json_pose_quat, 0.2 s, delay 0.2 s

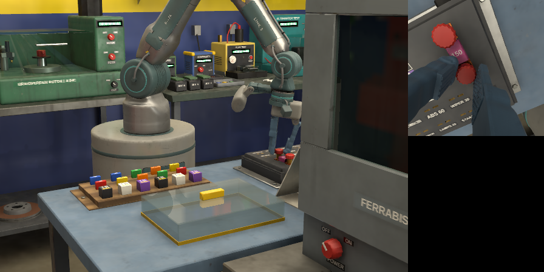R 397 246 76, -7 -8 -99, -66 -74 11, 25. Base. Camera 1660 -702 499, -85 48 -24, 49 87 0
{"arm": {"position": [0.397, 0.246, 0.076], "rotation": [0.052, 0.932, -0.357, -0.016], "gripper": 0.025}, "base": [0.000, 0.000, 0.000]}

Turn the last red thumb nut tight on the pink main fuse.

{"arm": {"position": [0.392, 0.256, 0.077], "rotation": [0.039, 0.682, -0.729, -0.039], "gripper": 0.019}}
